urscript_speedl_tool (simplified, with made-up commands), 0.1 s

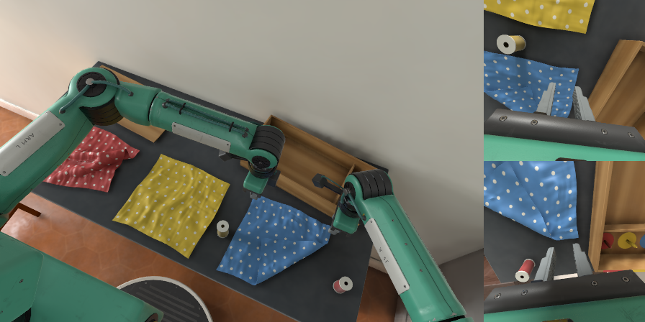R 280 754 272, -1 100 -1, 40 1 92, 30. L 78 747 364, 0 100 0, 41 0 91, 30. Base. Camera 1706, 4 85 52, 100 -5 0

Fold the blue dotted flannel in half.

right: speedl(in_tool([-0.013, 0.024, 0.170, 0.00, 0.00, 0.00]), a=5)
right: rq_move(186)
left: speedl(in_tool([-0.017, 0.023, 0.170, 0.01, 0.00, 0.04]), a=5)
left: rq_move(185)
set_base([0.000, 0.000, 0.00])
